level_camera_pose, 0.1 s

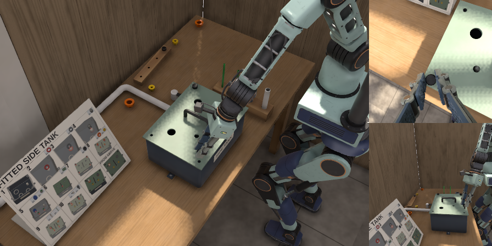R 44 1109 788, -39 92 -5, -10 1 100, 20. Base. Camera 1324, -1 78 63, 100 1 0
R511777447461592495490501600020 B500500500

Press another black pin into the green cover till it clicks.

R511782447461592495490501600000
